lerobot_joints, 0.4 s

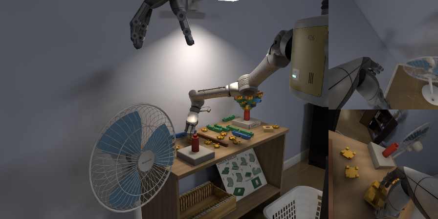R joints 9 52 0 60 92 -75 -108, 478 -628 48, 20 -6 -98, 28 96 -1, 66, tips 12 10 134, 25 92 136, 7 92 135, -11 43 71. L joints -49 136 71 116 92 -63 63, 599 268 630, 0 0 -100, -100 0 0, 104, tips 9 10 133, 25 -112 135, 6 -113 135, -11 -113 131. Torso joints 888. Base. Camera 586 893 629, 3 -97 -26, -100 -2 -5
{"right_j1.pos": 8.7, "right_j2.pos": 52.2, "right_j3.pos": 0.1, "right_j4.pos": 60.3, "right_j5.pos": 91.7, "right_j6.pos": -75.4, "right_j7.pos": -107.6, "right_grip.pos": 64, "right_thumb_x.pos": 11.8, "right_thumb_y.pos": 9.6, "right_thumb_z.pos": 134.2, "right_index_x.pos": 25.5, "right_index_y.pos": 92.2, "right_index_z.pos": 135.7, "right_middle_x.pos": 6.8, "right_middle_y.pos": 92.2, "right_middle_z.pos": 135.2, "right_ring_x.pos": -10.8, "right_ring_y.pos": 43.4, "right_ring_z.pos": 71.1, "left_j1.pos": -49.2, "left_j2.pos": 136.4, "left_j3.pos": 70.6, "left_j4.pos": 115.8, "left_j5.pos": 91.9, "left_j6.pos": -62.9, "left_j7.pos": 63.1, "left_grip.pos": 100, "left_thumb_x.pos": 8.8, "left_thumb_y.pos": 9.9, "left_thumb_z.pos": 133.1, "left_index_x.pos": 24.9, "left_index_y.pos": -112.5, "left_index_z.pos": 134.8, "left_middle_x.pos": 6.5, "left_middle_y.pos": -112.6, "left_middle_z.pos": 135.3, "left_ring_x.pos": -11.3, "left_ring_y.pos": -113.3, "left_ring_z.pos": 131.3, "t1.pos": 888.0, "forward.pos": 0.0, "left.pos": 0.0, "turn_left.pos": 0.0}

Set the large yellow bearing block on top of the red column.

{"right_j1.pos": 11.0, "right_j2.pos": 50.5, "right_j3.pos": -0.8, "right_j4.pos": 54.7, "right_j5.pos": 91.1, "right_j6.pos": -75.0, "right_j7.pos": -111.4, "right_grip.pos": 64, "right_thumb_x.pos": 11.5, "right_thumb_y.pos": 9.7, "right_thumb_z.pos": 134.2, "right_index_x.pos": 25.5, "right_index_y.pos": 92.1, "right_index_z.pos": 135.7, "right_middle_x.pos": 6.7, "right_middle_y.pos": 92.1, "right_middle_z.pos": 135.6, "right_ring_x.pos": -10.8, "right_ring_y.pos": 43.4, "right_ring_z.pos": 71.2, "left_j1.pos": -49.2, "left_j2.pos": 136.3, "left_j3.pos": 70.6, "left_j4.pos": 115.8, "left_j5.pos": 91.9, "left_j6.pos": -62.9, "left_j7.pos": 63.1, "left_grip.pos": 100, "left_thumb_x.pos": 8.8, "left_thumb_y.pos": 9.9, "left_thumb_z.pos": 133.1, "left_index_x.pos": 24.9, "left_index_y.pos": -112.5, "left_index_z.pos": 134.8, "left_middle_x.pos": 6.5, "left_middle_y.pos": -112.6, "left_middle_z.pos": 135.3, "left_ring_x.pos": -11.3, "left_ring_y.pos": -113.3, "left_ring_z.pos": 131.3, "t1.pos": 888.0, "forward.pos": 0.0, "left.pos": 0.0, "turn_left.pos": 0.0}
